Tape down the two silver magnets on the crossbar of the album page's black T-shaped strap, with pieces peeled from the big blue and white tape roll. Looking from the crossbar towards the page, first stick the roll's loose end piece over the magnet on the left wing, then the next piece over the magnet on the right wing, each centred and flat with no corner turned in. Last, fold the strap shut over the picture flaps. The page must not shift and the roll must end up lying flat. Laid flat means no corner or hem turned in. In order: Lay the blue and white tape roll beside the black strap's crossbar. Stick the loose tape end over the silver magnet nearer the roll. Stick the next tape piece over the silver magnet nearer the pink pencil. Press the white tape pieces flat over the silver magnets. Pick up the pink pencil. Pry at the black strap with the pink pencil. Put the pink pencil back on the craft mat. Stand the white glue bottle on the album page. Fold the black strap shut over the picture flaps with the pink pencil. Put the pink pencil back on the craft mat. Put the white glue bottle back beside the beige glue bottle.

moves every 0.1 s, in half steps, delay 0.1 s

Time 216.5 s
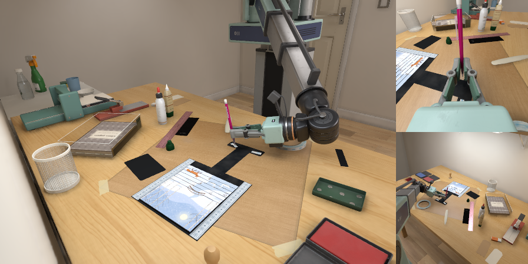C525 R523581415409521537538500593007e575558416

hold
hold
hold
R501502502499500498500
R501504502
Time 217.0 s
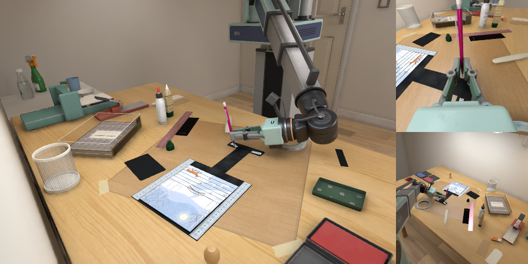C525 R523582415410523536537500593007e575559417

R501506502
R501506502500500497500
hold
hold
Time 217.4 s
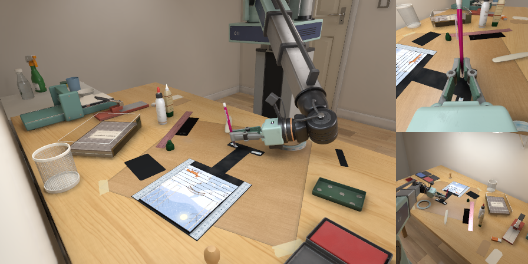C525 R523583415410524536537500593007e575559417

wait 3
R503504500499500496500
R503502500498500494500
R501502502495500488500
R498502501493500483500
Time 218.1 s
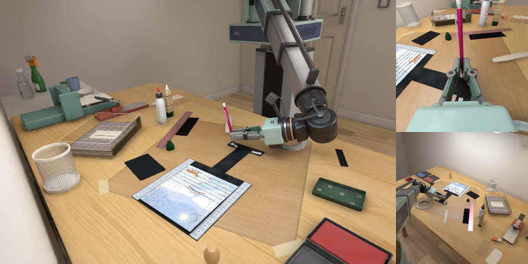C525 R523583415410526536537500593007e575558418

R494504502490500474500
R493504504487498467500
R490506504486496459500
R488506505483496456500
